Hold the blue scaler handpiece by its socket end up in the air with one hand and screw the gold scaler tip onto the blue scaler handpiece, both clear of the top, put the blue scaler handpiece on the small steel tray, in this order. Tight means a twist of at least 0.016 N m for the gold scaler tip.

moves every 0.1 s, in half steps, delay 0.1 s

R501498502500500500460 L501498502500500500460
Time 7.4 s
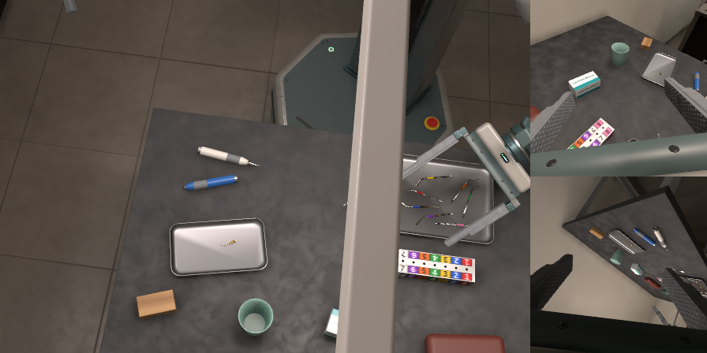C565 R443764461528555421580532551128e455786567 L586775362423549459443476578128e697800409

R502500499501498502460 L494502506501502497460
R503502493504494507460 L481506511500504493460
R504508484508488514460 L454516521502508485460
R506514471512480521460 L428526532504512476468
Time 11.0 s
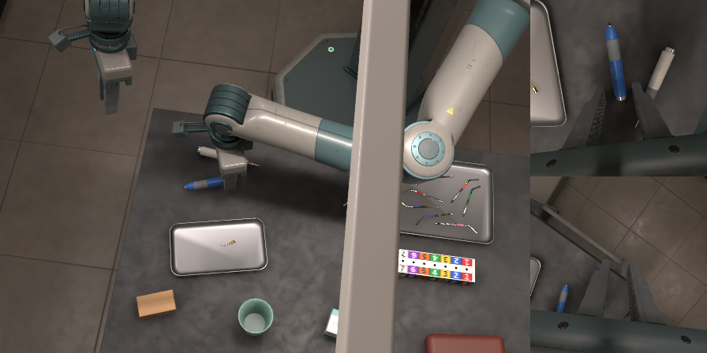C565 R445783418485598487467508594024e453743509 L501820398500600500481500598039e584762385

L504496502
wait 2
L503498501
hold
L500504500
L498514501
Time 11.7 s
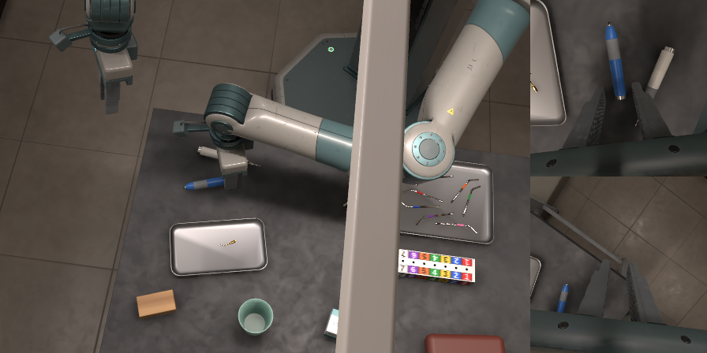C565 R445783418485598487467508594024e453742509 L501820399500600500481500598039e585762385

L498526501502500499500
L498536501
L498538501
L501532502
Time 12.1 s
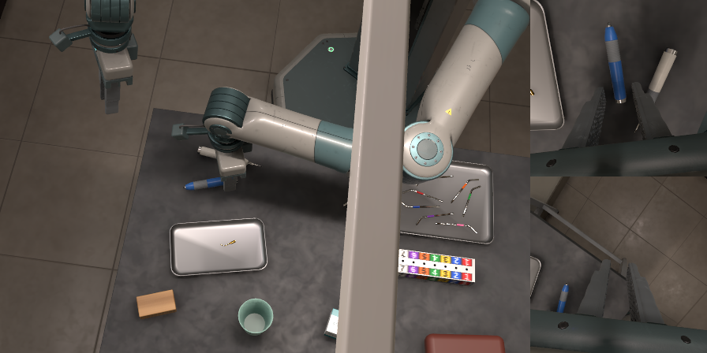C565 R445783418485598487467508594024e453742509 L500823398500600500481500598039e584763385

L501522502
hold
hold
L503500501
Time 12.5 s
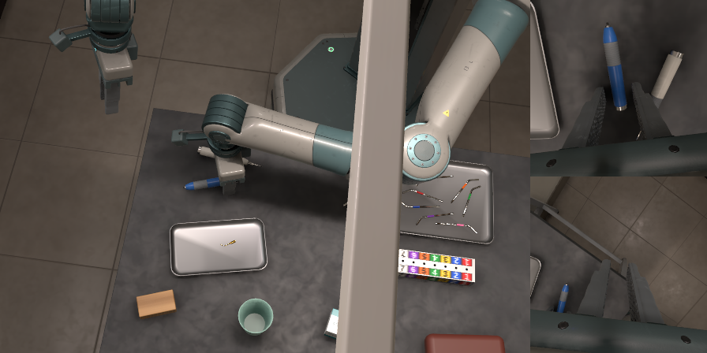C565 R445783418485598487467508594024e453742509 L500827399500600500481500598039e584766386

L503498501500498500462
hold
hold
hold
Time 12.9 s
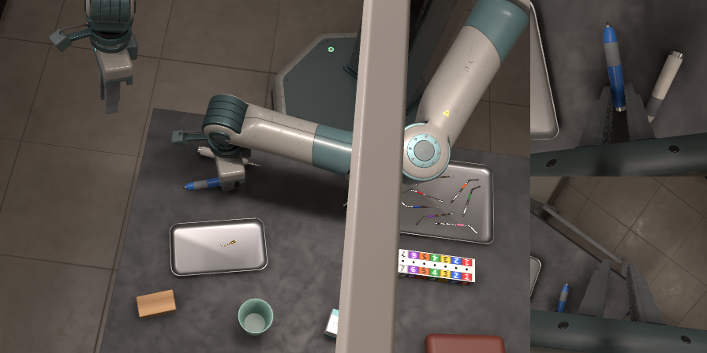C565 R445783418485598487467508594024e453742509 L500828399500600501480500598017e584766386

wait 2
L503486501
L503472501
R504498500 L505448501
R509500495 L510428501501500502500
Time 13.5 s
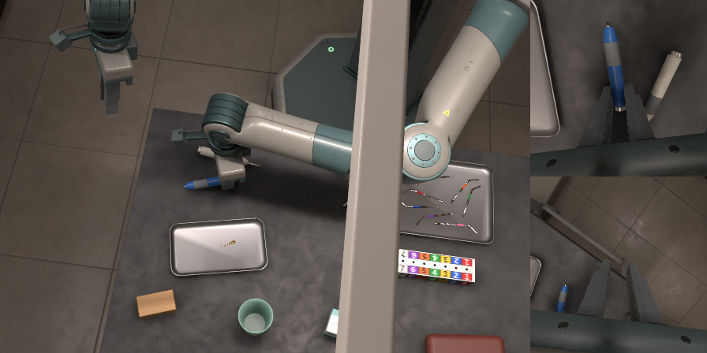C565 R445783418485598487467508594024e453742509 L500826399500600500480500598017e584765386

R525506480 L527416502505500504500
R545514462501498502500 L551412504511500507500
R569522440502496503500 L580416505520498509500
R587528424 L605424504523498512500e613486444
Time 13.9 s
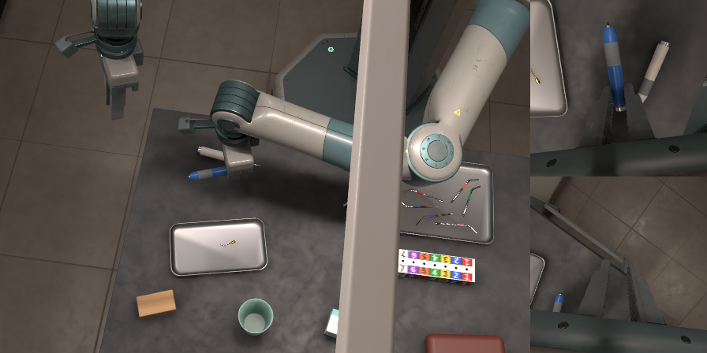C565 R448784415485598487466507594024e454743506 L504813399498600503480497598017e587760383

R599532412503496505500 L622430506529498513500e634482440
R604536409 L631430508530498515500e646484445
R605536407501496506500 L634430510532496514500
R605536407500496504500 L633430511532496514500
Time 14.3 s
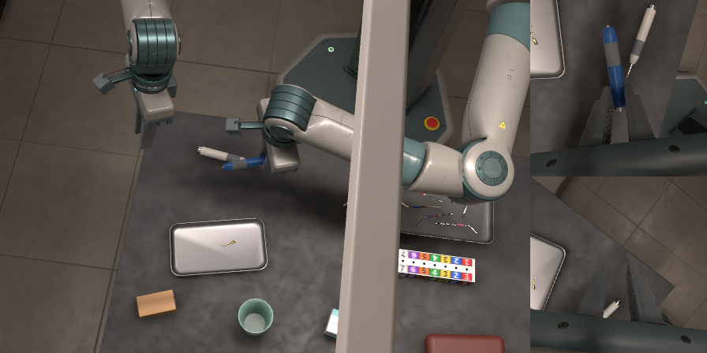C565 R463790402483598488464505593024e461744493 L522803399490598516480482596017e607758374

R605536407500494504500 L633430511532496514500
R605536407500496504500 L632430510532498514500
R605538407500496504500 L632430510530498515500
R605536407500496504500 L632430510530498515500
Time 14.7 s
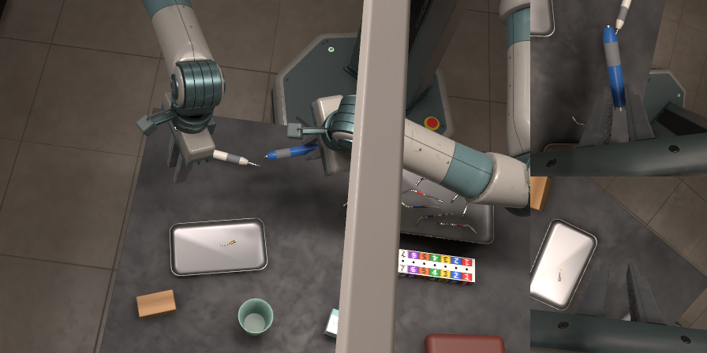C565 R479796387481598489462503592024e474745479 L542792401482593531480465592017e631757369

R604538409503496505500e627508405 L629430509530498515500
R601538411500496504500 L620434510529498513500
R591548422500496504500 L598444509525498511500
R572558433500496504500 L572458508519498508500
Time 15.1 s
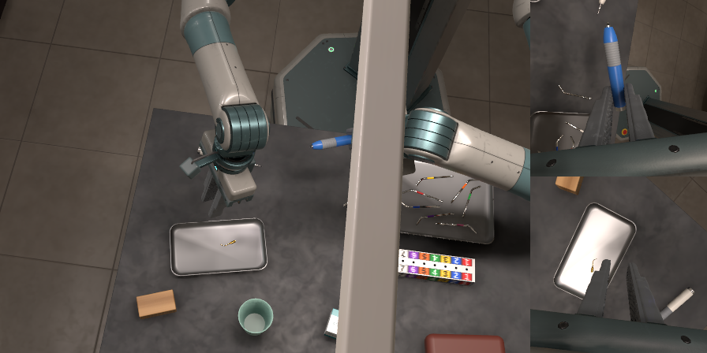C565 R495802372479597490460501592024e491746464 L562782402474586544482451585017e655756370

R545574454 L544472506
R521584473 L522486505507500503500
R505578490
R499564498 L502496503
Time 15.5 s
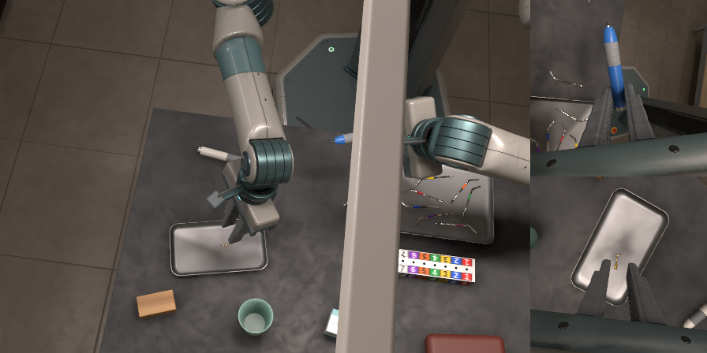C565 R502813365478597491459499591024e507748456 L569778402471582550483445582017e666755372

R498538501
hold
hold
hold
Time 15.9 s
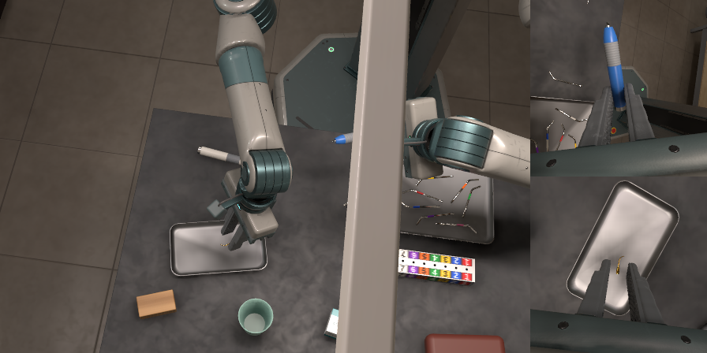C565 R502820364478597490459500591024e509753456 L569778402471582550483444581017e667755372

hold
R500498504
hold
hold
R500496507 L499498505
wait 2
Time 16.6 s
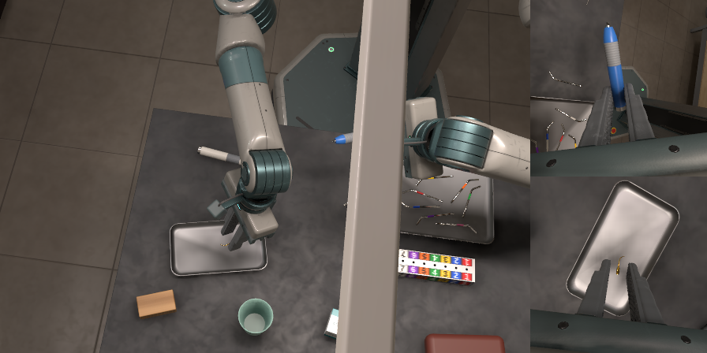C565 R502820364478597490459500591024e509753456 L569778402471582550483444581017e667755372

L498498504
R500498504
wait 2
R498506504
R497514502500498500500
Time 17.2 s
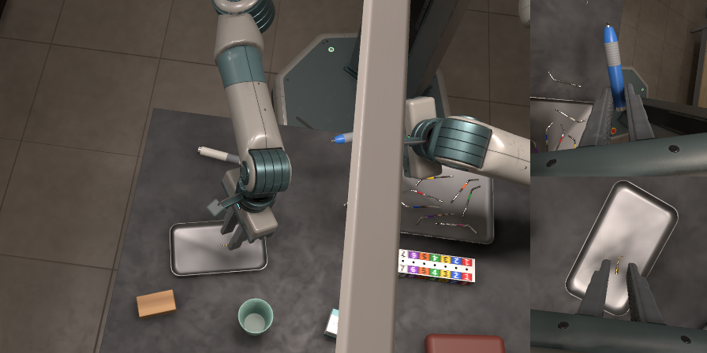C565 R502820365478597490459500591024e508753457 L569778402471582550483444581017e666755372

R496524500
R496528500
R497526502498498501500
R498520504
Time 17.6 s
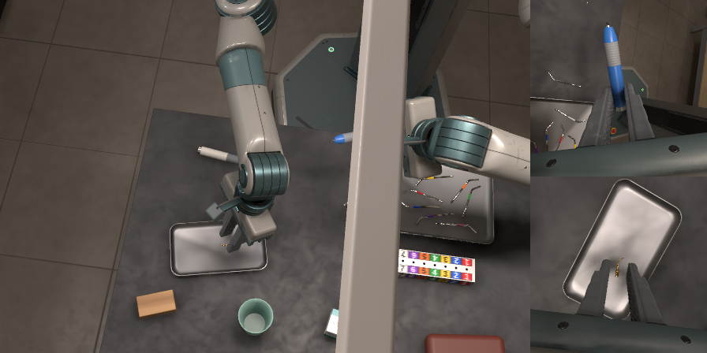C565 R501823364478597490458500591024e509754456 L569778402471582550483444581017e666755372

R498514504
R499508503
hold
hold
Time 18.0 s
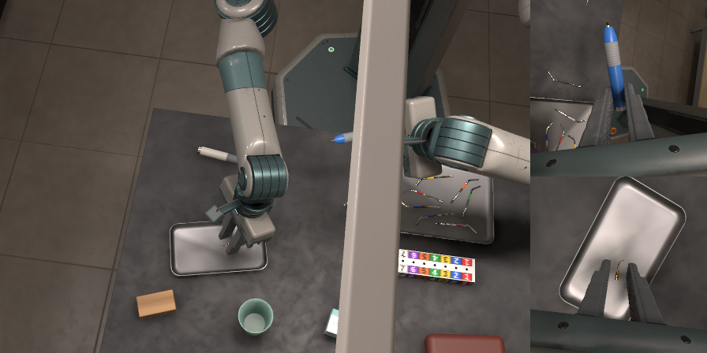C565 R501826364478597490458500591024e509756456 L569778403471582550483444581017e666755372

hold
R500502504
R500500504499500498476
R500498504
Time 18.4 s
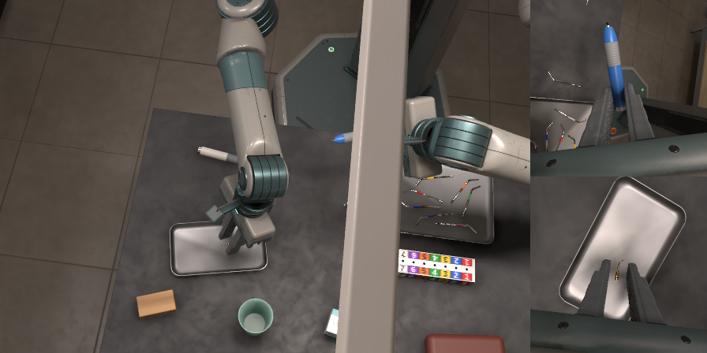C565 R501826364478597490458500591021e510756456 L569778403471582550483444581017e666755372

hold
R499498503
hold
R499492503 L496500500501500502500
R500482504 L487504498505498504500
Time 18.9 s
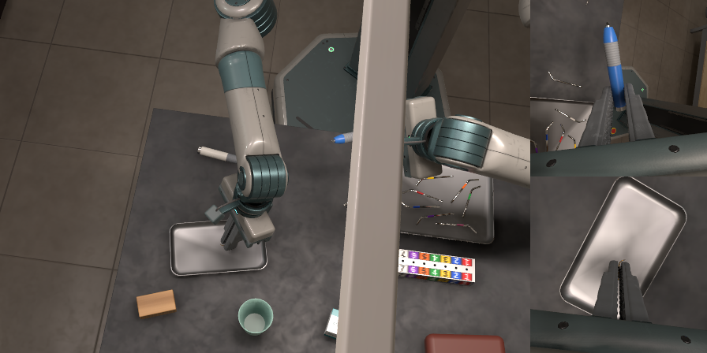C565 R501826364478597489458500591004e509756457 L569778402471582550483444581017e666755372

R500458504 L477508493512498509500
R500432504497500499500 L466512490517498513500
R498408501490498499500 L460516487522498517500
R496396500483494499500e439472527 L453518484525496518500
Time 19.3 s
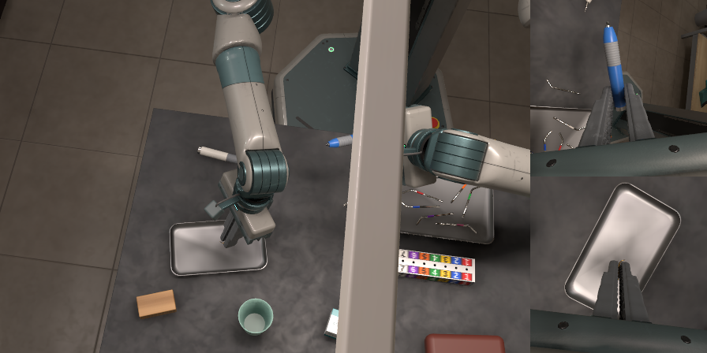C565 R501820364478597489457501590004e507753457 L565780401467577555485438577017e666757372

R493396500470492497500 L451520480526496520500
R490402499460490496500 L449520482526496520500
R487404498453488496500 L451520480526496520500
R490404499450486495500 L451518480526496520500
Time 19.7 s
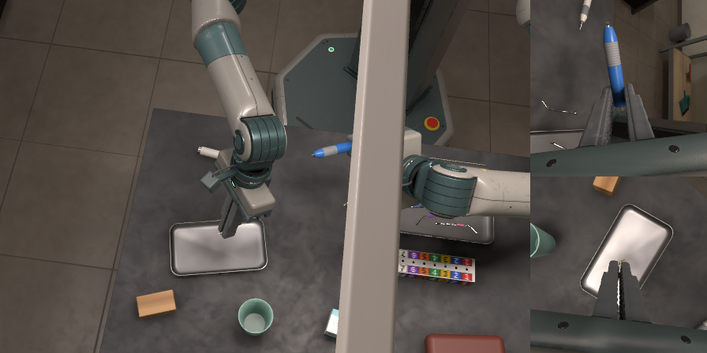C565 R500805363480594473454515587004e495750463 L558783398459565564491427568017e664763373

R490404499450486495500 L451518480526496520500
R493406500450486495500 L451518480527496521500
R490406499450486495500 L451518480527496521500
R491406501450486495500e438528568 L453520479526496520500
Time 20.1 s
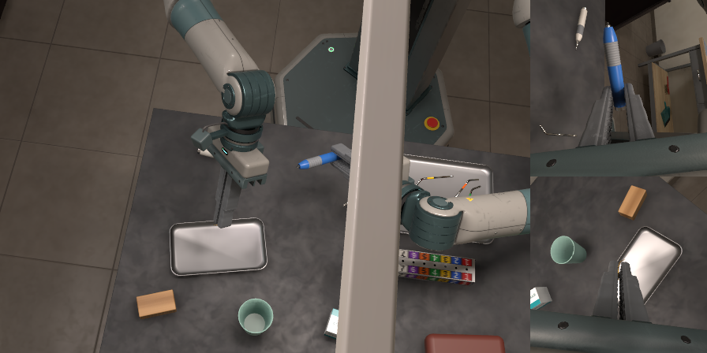C565 R498790362485584448449538577004e479751474 L550786394452550572498418557017e661771375

R498412504450488495500e447532562 L452518478526494520500
R508422509455488495500e457536556 L455516480525496518500
R530448522466492497500 L463512485520496514500
R553474534476494498500 L472508489515498510500
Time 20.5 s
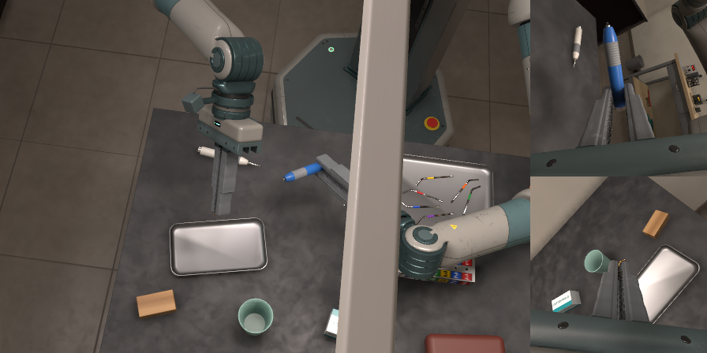C565 R498778363491569428445557561004e470755484 L543789391446535577506411545017e655779376

R574500546 L484504496509498507500
R586518553
R582524551
R571524544
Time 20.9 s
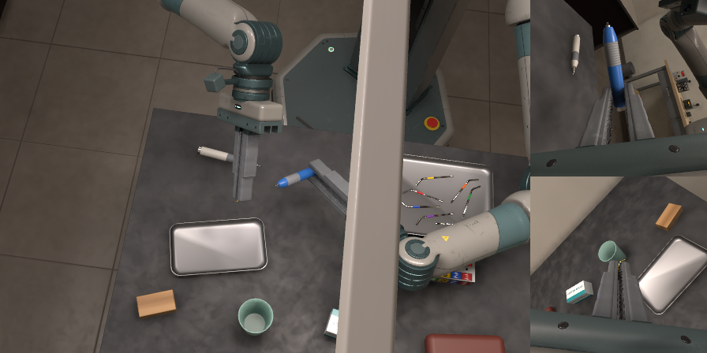C565 R509777369493562422445562555004e468760488 L540790389444529578509409540017e652782378

R552518532
R534510522
R520504514
hold
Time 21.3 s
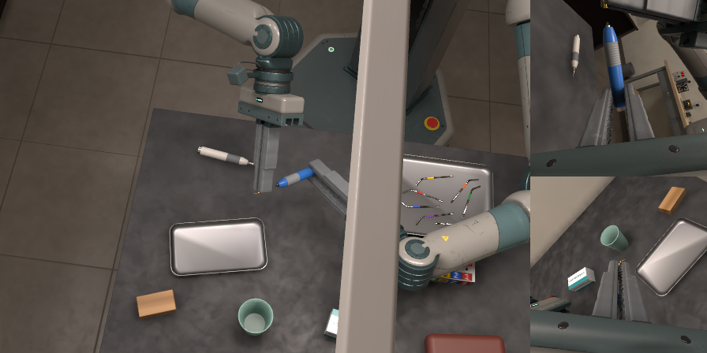C565 R517780374493562422445562555004e469763488 L540790389444529578509409540017e652782378

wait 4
R499498503
L501496502
hold
hold
R502500503
R505500504501498497500
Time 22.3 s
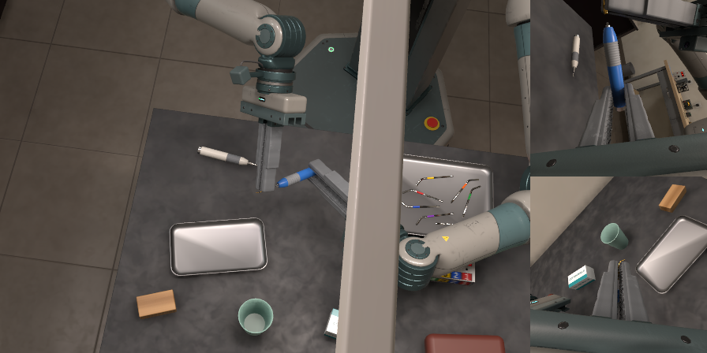C565 R518781374493563422445562555004e469763488 L540790389444529578509409540017e652782378

R506502506
R508502505
R507502508
R509502507
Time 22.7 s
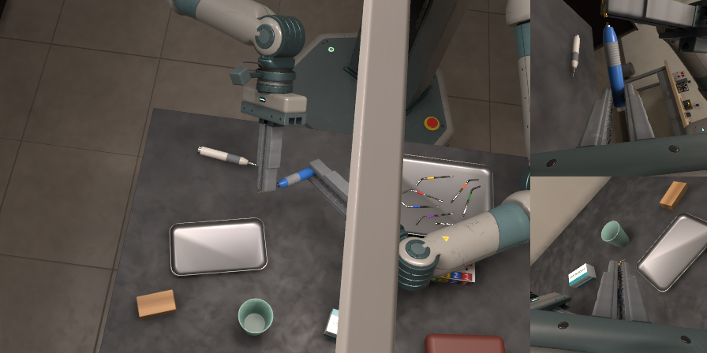C565 R518781374494563423445563555004e469764488 L540790389444529578509409540017e652782378

R507500508
R507500508
hold
hold
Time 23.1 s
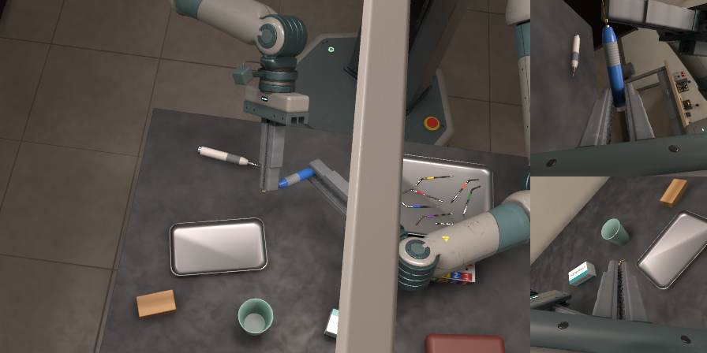C565 R520782375494563423445563555004e470764488 L540790389444529578509409540017e652782378

hold
R501498502511504507500
R501498502524508513500
R502498503536512521500
R502498503540514525500
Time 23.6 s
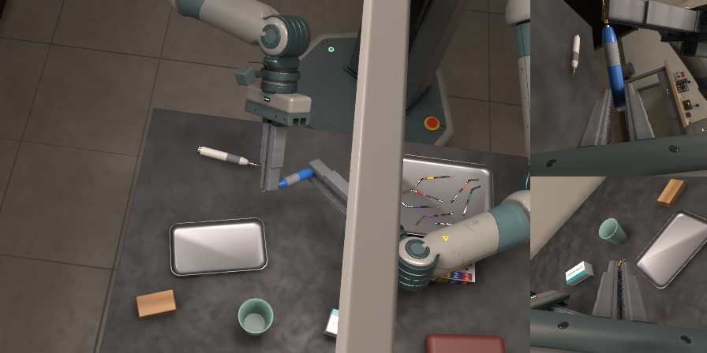C565 R519782375491566426444559559004e471762485 L540790389444529578509409540017e652782378

R502498503544516527500e566428420
R500498504544516527500
R500496504546516526500
R500498504544516527500
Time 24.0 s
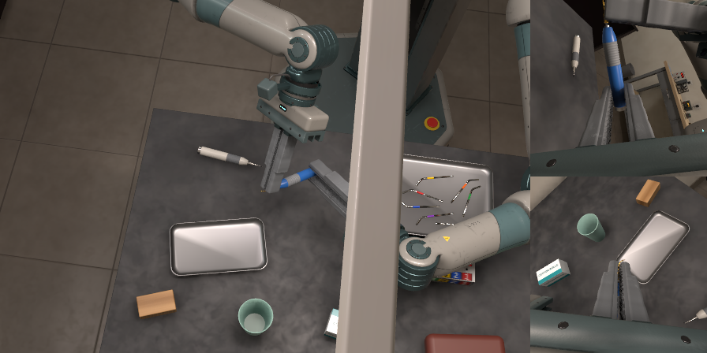C565 R520782375474580446443532576004e483747470 L540790389444528578508409540017e652782378

R502498503544516527500e590420432
R502498503542514524500e591412441
R499496503532510518500e570424458
R498494501e544444476
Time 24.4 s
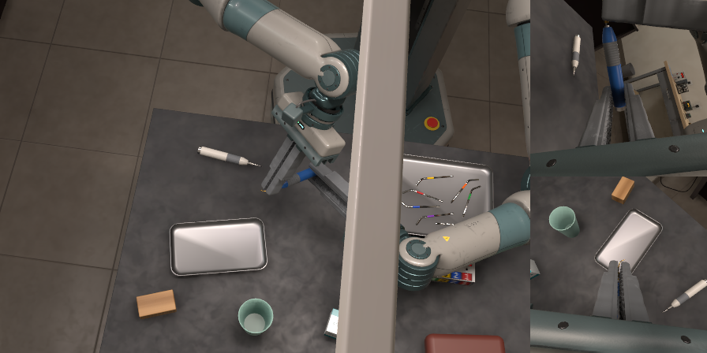C565 R520782375460585467447508584004e494738463 L540790389444528578508409540017e652782378

R497494502
R494496501
hold
hold
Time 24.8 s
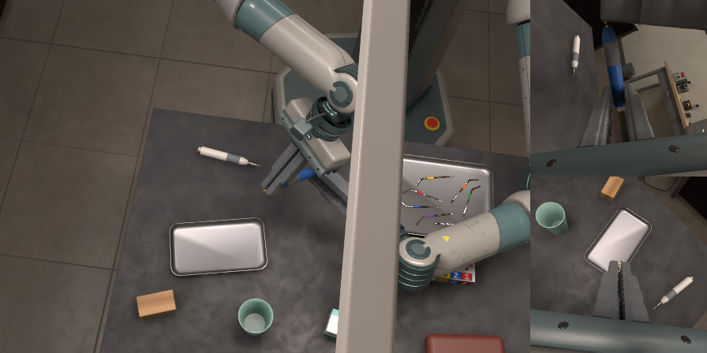C565 R519781375455586475449499586004e498731460 L540790389444529578509409540017e652782378

R498496501498500501500
hold
hold
hold
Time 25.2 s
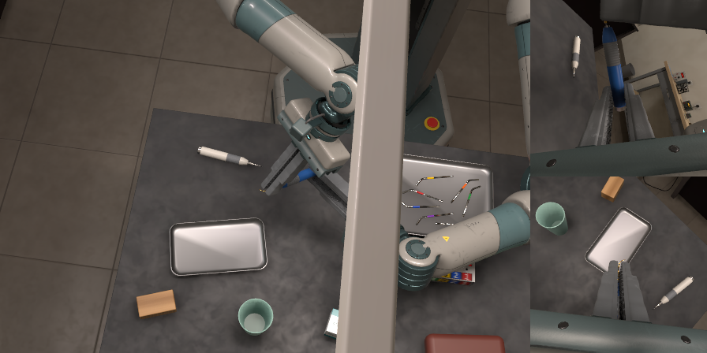C565 R519781375455586475449499586004e498730460 L540790389444529578509409540017e652782378

R498498501498500501530
hold
hold
hold
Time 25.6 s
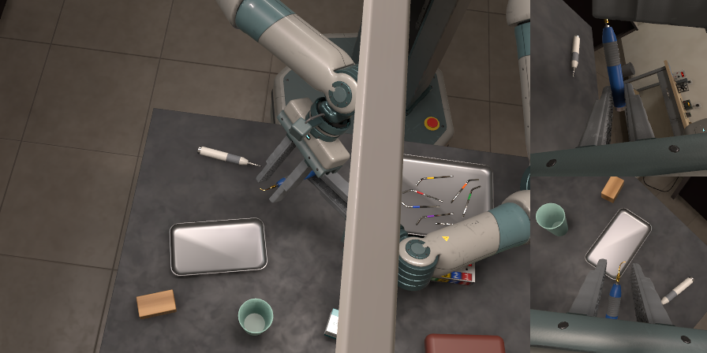C565 R519781374455586474449499586034e498730460 L540790389444529578509409540017e652782378

R500496504499502498500 L501500502498502501500
R503496505497504495500 L504504500493504504500
R506498506495506487500 L509510495484506508500
R510498508489510478500 L510518489474510511500
R513500511487512471500 L514524485464514514500
